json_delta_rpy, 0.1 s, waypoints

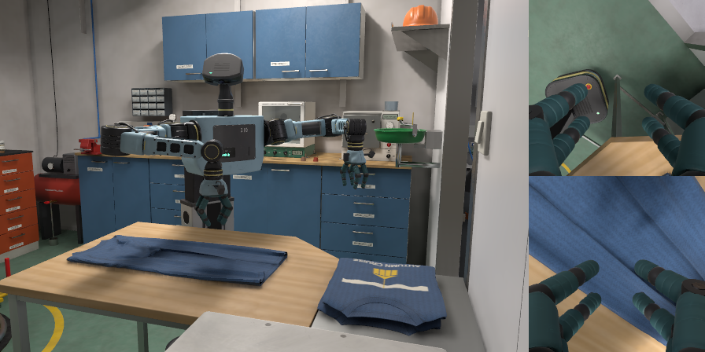R 384 -258 135, 0 0 -100, -23 -97 0, 32, tips 19 -24 131, 19 24 131, -19 24 131, -19 -24 131. L 416 357 190, -1 1 -100, 97 -24 -1, 52, tips 19 33 131, 19 -35 131, -19 -36 131, -19 34 131. Base. Camera 1557 -946 493, -79 60 -16, 60 80 0

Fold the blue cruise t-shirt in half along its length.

{"right": {"position": {"x": 18.0, "y": -1.1, "z": -5.0}, "rotation": {"roll": 0.1, "pitch": -0.5, "yaw": -0.7}, "grip": 0.31, "thumb": {"thumb_x": 0.0, "thumb_y": -1.5, "thumb_z": 0.0}, "index": {"index_x": 0.0, "index_y": 1.6, "index_z": 0.2}, "middle": {"middle_x": 0.0, "middle_y": 1.6, "middle_z": 0.2}, "ring": {"ring_x": 0.0, "ring_y": -1.6, "ring_z": 0.2}}, "left": {"position": {"x": 3.9, "y": -28.0, "z": -10.0}, "rotation": {"roll": -0.5, "pitch": -0.1, "yaw": -6.4}, "grip": 0.33, "thumb": {"thumb_x": 0.0, "thumb_y": -5.0, "thumb_z": 0.0}, "index": {"index_x": 0.0, "index_y": 10.0, "index_z": 0.0}, "middle": {"middle_x": 0.0, "middle_y": 11.0, "middle_z": 0.0}, "ring": {"ring_x": 0.0, "ring_y": -5.0, "ring_z": 0.0}}, "base": {"forward": -0.1, "left": 0.1, "turn_left": 0.1}}
